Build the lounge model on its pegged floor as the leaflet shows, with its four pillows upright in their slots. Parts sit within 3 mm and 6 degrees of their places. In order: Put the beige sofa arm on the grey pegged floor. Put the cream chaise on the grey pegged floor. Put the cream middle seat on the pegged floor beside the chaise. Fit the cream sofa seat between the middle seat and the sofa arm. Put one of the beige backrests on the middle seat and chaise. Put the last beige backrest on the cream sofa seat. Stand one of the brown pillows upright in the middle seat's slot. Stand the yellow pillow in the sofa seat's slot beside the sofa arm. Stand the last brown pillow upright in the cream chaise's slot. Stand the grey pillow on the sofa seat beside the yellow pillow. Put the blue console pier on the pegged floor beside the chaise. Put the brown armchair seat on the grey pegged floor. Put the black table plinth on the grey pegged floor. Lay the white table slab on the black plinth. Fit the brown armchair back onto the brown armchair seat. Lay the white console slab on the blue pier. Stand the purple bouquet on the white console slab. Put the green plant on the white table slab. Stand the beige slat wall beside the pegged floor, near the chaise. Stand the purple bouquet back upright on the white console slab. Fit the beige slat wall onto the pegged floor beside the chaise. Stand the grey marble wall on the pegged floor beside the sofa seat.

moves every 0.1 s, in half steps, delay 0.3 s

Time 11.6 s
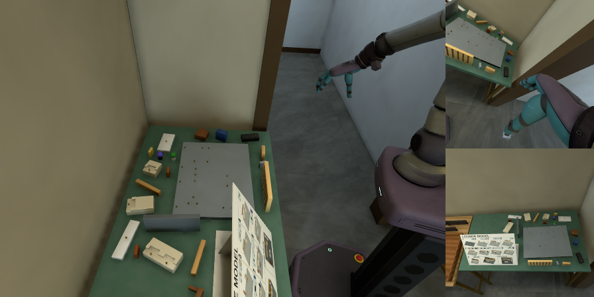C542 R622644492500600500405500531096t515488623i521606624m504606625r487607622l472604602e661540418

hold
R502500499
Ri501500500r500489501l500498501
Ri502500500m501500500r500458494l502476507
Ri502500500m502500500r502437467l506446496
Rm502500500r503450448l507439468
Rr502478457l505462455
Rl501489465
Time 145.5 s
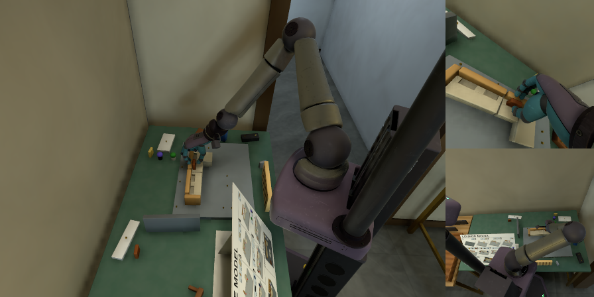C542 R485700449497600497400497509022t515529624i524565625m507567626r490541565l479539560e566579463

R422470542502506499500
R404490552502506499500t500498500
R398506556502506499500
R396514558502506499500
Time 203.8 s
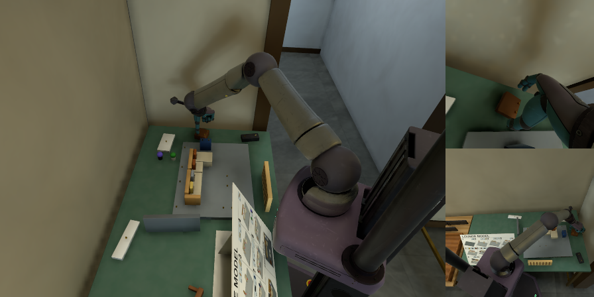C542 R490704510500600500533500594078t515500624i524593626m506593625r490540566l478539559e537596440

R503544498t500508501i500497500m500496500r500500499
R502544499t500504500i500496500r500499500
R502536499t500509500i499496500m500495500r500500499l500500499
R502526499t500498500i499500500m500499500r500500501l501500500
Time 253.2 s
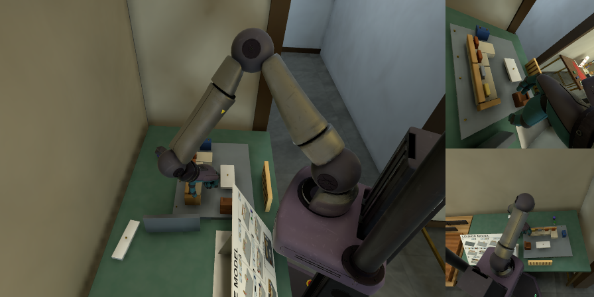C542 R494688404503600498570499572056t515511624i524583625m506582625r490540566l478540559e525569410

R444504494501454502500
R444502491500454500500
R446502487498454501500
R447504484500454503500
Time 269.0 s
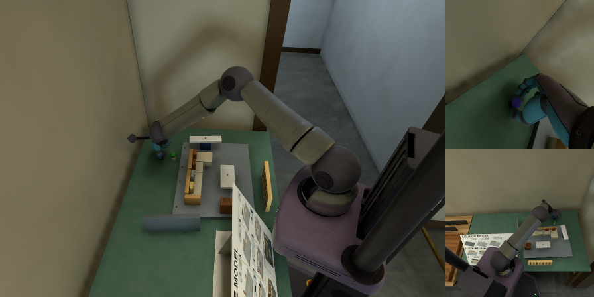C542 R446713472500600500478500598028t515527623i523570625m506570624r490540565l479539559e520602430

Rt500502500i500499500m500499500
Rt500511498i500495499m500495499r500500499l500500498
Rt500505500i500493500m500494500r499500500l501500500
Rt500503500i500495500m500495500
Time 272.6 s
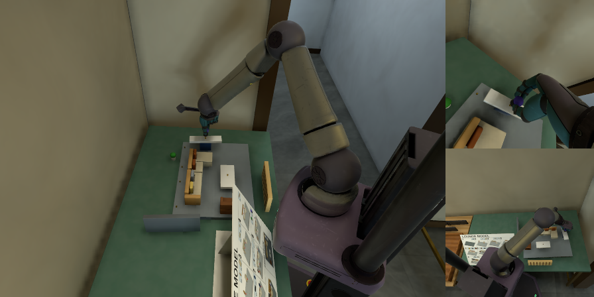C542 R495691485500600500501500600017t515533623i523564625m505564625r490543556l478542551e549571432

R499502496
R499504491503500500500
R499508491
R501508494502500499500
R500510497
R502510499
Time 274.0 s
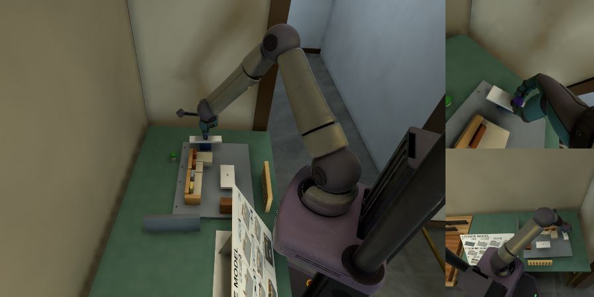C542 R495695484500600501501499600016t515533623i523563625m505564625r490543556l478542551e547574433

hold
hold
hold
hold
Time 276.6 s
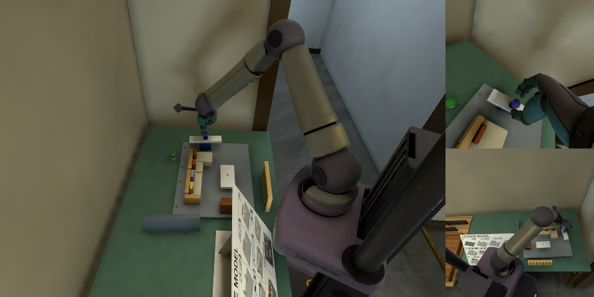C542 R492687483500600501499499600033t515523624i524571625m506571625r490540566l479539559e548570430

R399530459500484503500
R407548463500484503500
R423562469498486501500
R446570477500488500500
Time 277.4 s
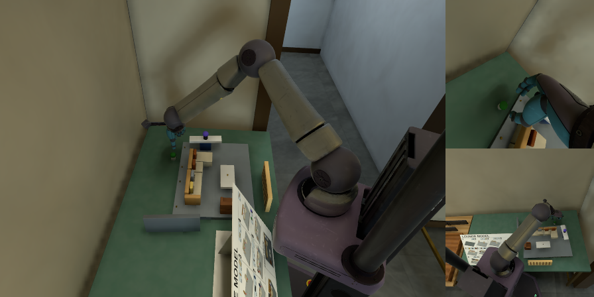C542 R462698472500600500482500598044t515517624i524576625m506576625r490540566l479539559e532583430

hold
hold
hold
R503500500
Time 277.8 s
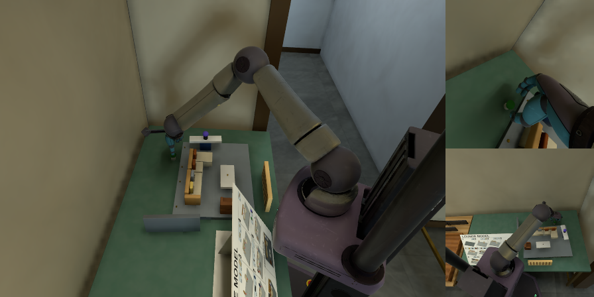C542 R460704471500600500479500598044t515517624i524576625m506576625r490540566l479539559e529588431

hold
R504500502
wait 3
R502514499
R502530499t500505500i500496500m500496500
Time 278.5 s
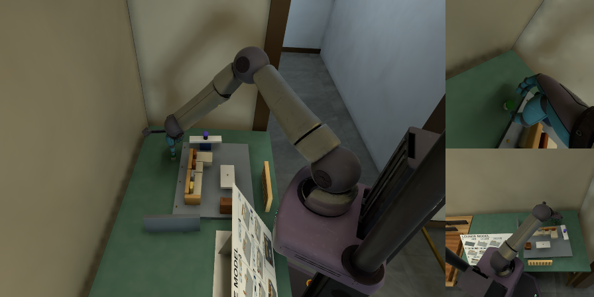C542 R461704471500600500479500598044t515517624i524576625m506576625r490540566l479539559e529588431

R500540497499498498500t500506500i500498500m500498500
R500538500t500504500i500496500m500496500
R502532499t500507499i500497500m500496499r500500499l500500499
R502524499t499500500i500498500m500498500r499500500l500499500
R502514499t500499500
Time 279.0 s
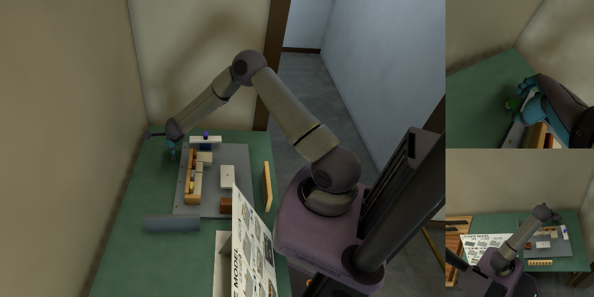C542 R461709471500600500479500598038t515521624i524574625m506574625r490540566l479539559e527591431

Rr500500501l500500501
hold
Rt500505500i500495500m500495500
Rt500502500i500498500m500499500
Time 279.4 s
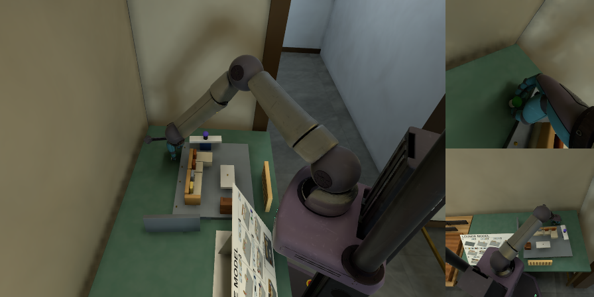C542 R461714471501600500479500598033t515523624i524571625m506571625r490540566l478539559e526595432

Rt500509498i500496499m500496499r500500498l501500498
Rt500504500i500496500m500495500r500500499l501500500
Rm500496500
Rt500501501m500496501r500500501
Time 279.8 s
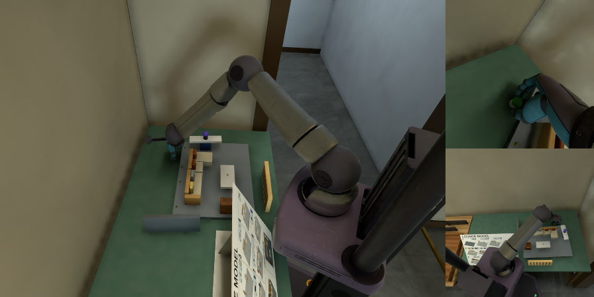C542 R461714471500600500479500598028t515525624i524568625m506569625r490540566l478539560e526595432

Rt500497500i500496500m500496500
Ri500495500m500496500
Rt500506499i500499500m500498499l500500499
Rt501518496i499497499m500496498r500500497l500500498
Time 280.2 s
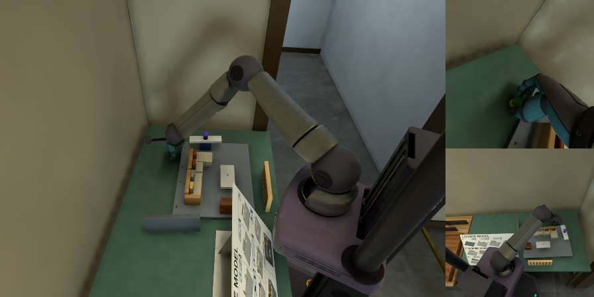C542 R461714471500600500479500598021t515528624i524565625m506564626r490540566l479539560e526595432

Rt502526492i499493497m499493496l500500497
Ri498489496m499490495r500500497
Rt502522493i498487496m499487495r500500497l501501497
Rr500500497
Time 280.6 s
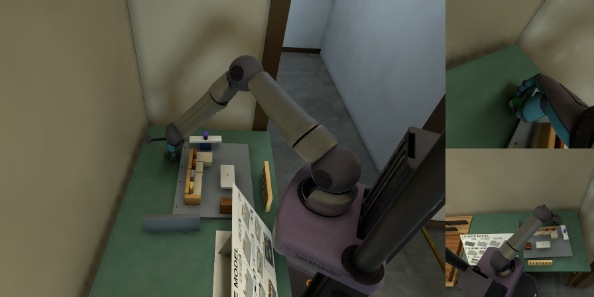C542 R461714471500600500479500598018t515530624i524564626m506563625r490540564l479539558e526595432

Rm500489496r500500497l501501498
Rt503522492r500500497l500500498
hold
Rt502520493m500490496r500501497l500500498
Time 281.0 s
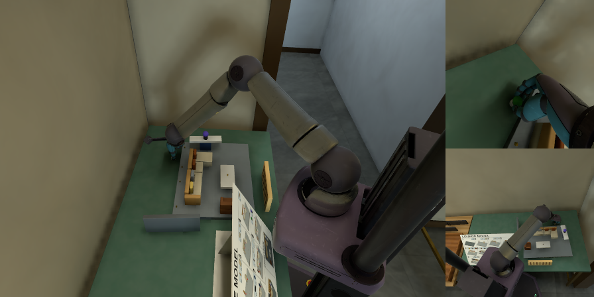C542 R461714471500600500479500598016t515532624i524564625m505562625r490540561l479540555e526595432

hold
Rt502519493i498488496m500491496l500501498
R500498497r499501499
Rl500501499
Rr499501499
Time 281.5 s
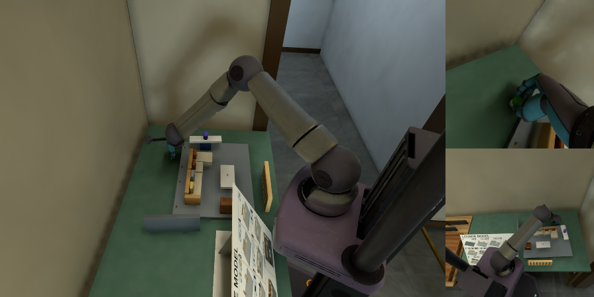C542 R461714471500600500479500598016t515532624i524564625m505562625r491541557l479540552e526595432

hold
Rt502521493i498487496m500490496r500501499
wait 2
R502478499
R502456499
R506428498501502502500
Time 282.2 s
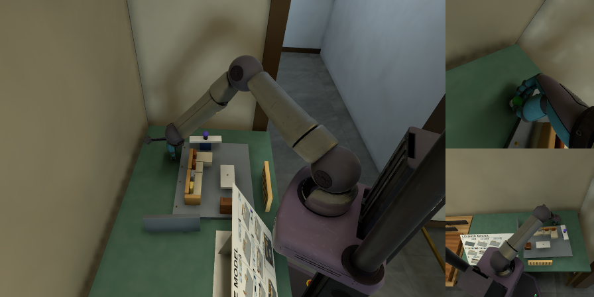C542 R461714471500600500479500598016t515531624i524563625m505562625r490543556l478541551e526595432

R514412492498506501500t502520493i498488496m501491496
R532400482498508501500
R551400471500508500500
R570412457500508500500
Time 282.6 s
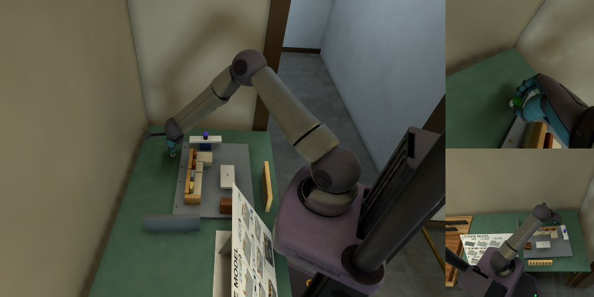C542 R461706471500600500479500598016t515531624i524563625m505562625r490543556l478541551e528590431

R587428450500510500500
R601450442499510498500
R606466439499510498500
R611482435499510498500
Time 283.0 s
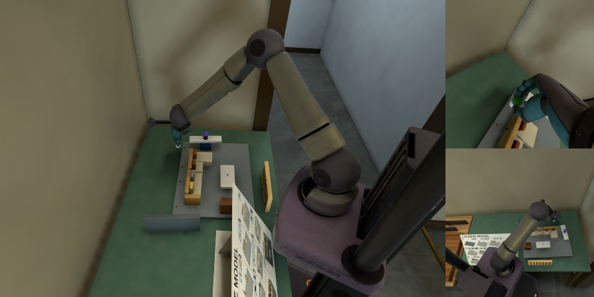C542 R470689466499600500484500599017t515531624i524563625m507562625r490543556l478541551e536575427

R611492435500510500500
R614502436500510500500
R612510437499510498500e532468477
R609522436499510498500e523482488
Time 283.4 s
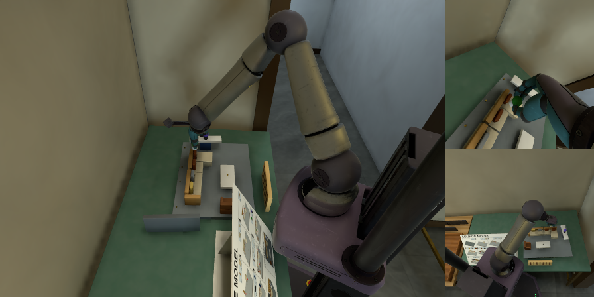C542 R488683455499600500490500600017t515531624i524563625m507562625r490543556l478541551e545561419

R603534441499510498500
R585548451500508500500t501513496i498491497m499494498r500501500
R563556465500506500500
R538556478500504500500
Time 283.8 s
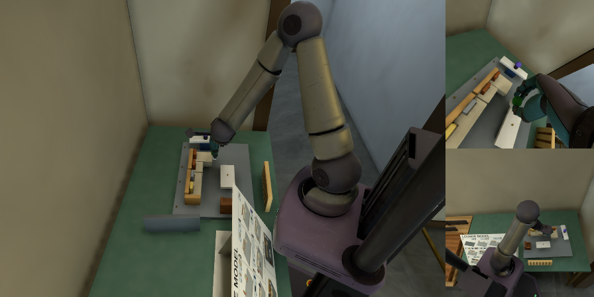C542 R508685443499600500496500600017t515531624i524563625m507562625r490543556l478541551e551555415

R519546489499504498500t502514496
R508526494t502515496m500493497
R503510498t502516495i498490497
hold
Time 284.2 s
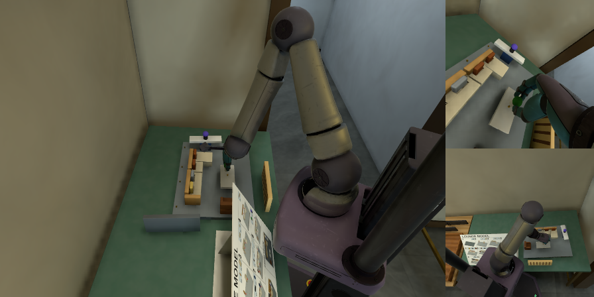C542 R518695438499600500500500600017t515531624i524563625m506562625r490543556l478541551e548559419

Rt502517495m500493497
hold
R500500500501500502500i498489496m500492497
R502502499502500503500
R503506498503500505500
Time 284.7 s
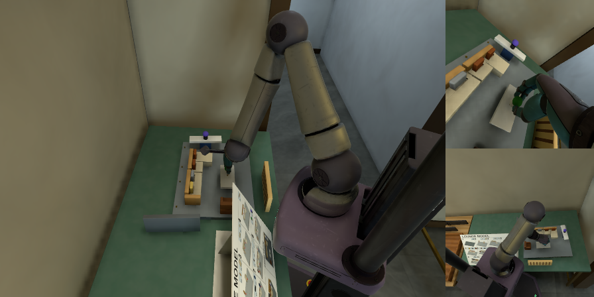C542 R519697437500600500501500600017t515531624i524563625m506562625r490543556l478541551e546562421

R503508498503500505500
R503512498t503519494
R502514499
R502514499
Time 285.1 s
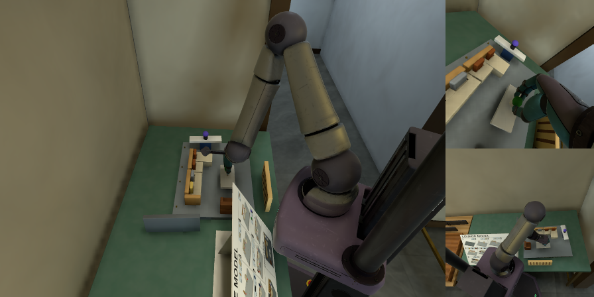C542 R519698437498600501501499600017t515530624i524563625m506561625r490543556l478541551e546563422

R503512500t503520493i498489496
R502512499
Rt503521493i498488496m500492496
R502498499t503522493i498487496m500491496
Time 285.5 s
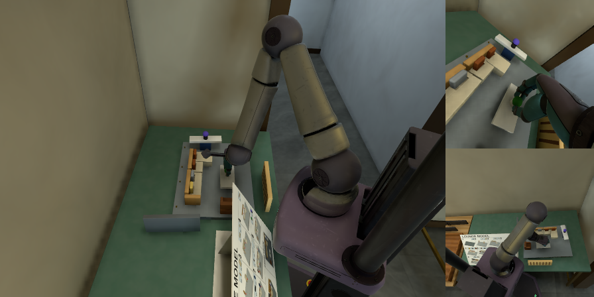C542 R519700437497600502501498600017t515531624i524563625m506562625r490543556l478541551e544565424

Rt503522492m500490496
hold
Ri497486495
hold
hold
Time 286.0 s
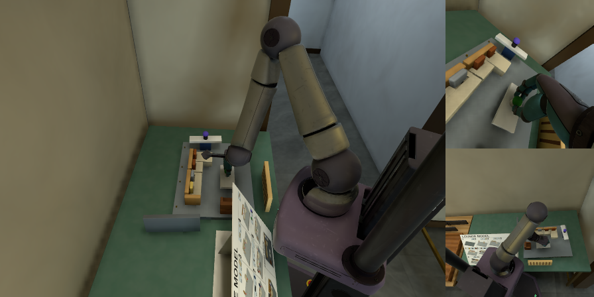C542 R519701437497600502501498600016t515531624i524563625m506562625r490543556l478541551e544566424

Rt502521493i498487495m500491496
Rt501510497i499494498m500495498
Rt500499500i500501500m500501500
Rt500498500i500502500m500502500
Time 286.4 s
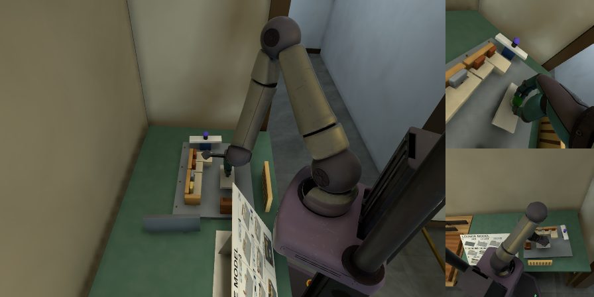C542 R519701437497600502501498600016t515531624i524563625m506562625r490543556l478541551e544566424

Rt500496500i500504500m500504500
Rt500493500i500507500m500508500r500498502l500499501
Rr500499504l500499503
Ri500503500r500498507l501497504
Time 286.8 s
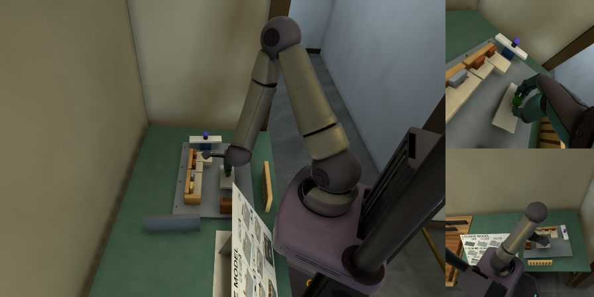C542 R519701437497600502501498600021t515529624i524565625m506564625r490543556l478541551e544566424

Rt500499500l501499505
Rr500500504
Rr500500502l500500503
Rr500500502
